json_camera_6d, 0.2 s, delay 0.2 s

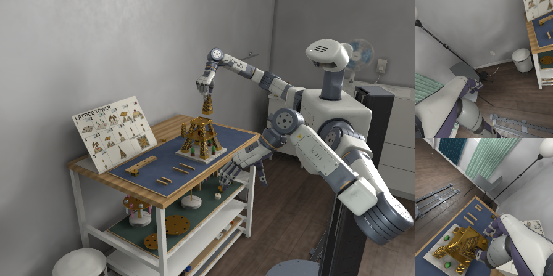R 0 -205 1735, 0 92 40, -49 35 -80, 13, tips 15 28 124, 16 66 125, 6 45 63, -10 42 56, -22 42 51. L 106 130 982, -1 92 40, 100 0 2, 96, tips 15 12 123, 21 -106 124, 4 -106 125, -13 -107 122, -28 -104 102. Base. Camera 806, 1 -92 -40
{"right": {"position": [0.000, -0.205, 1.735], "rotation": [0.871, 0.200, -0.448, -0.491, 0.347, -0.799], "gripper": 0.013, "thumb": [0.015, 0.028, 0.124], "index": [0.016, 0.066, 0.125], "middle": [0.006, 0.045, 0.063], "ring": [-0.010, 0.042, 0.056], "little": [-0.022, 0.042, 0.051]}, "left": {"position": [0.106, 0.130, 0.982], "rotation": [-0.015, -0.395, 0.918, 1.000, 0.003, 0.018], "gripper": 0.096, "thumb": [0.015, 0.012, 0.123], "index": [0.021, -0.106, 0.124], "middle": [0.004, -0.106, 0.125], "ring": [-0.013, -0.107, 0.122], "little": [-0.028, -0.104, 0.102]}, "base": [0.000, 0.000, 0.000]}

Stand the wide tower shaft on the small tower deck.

{"right": {"position": [-0.031, -0.189, 1.708], "rotation": [0.827, 0.232, -0.513, -0.563, 0.327, -0.759], "gripper": 0.000, "thumb": [0.017, 0.046, 0.118], "index": [0.018, 0.048, 0.119], "middle": [0.006, 0.045, 0.063], "ring": [-0.011, 0.042, 0.057], "little": [-0.021, 0.041, 0.052]}, "left": {"position": [0.107, 0.130, 0.982], "rotation": [-0.015, -0.396, 0.918, 1.000, 0.004, 0.018], "gripper": 0.096, "thumb": [0.015, 0.012, 0.123], "index": [0.021, -0.106, 0.124], "middle": [0.004, -0.106, 0.125], "ring": [-0.013, -0.107, 0.122], "little": [-0.028, -0.104, 0.102]}, "base": [0.000, 0.000, 0.000]}
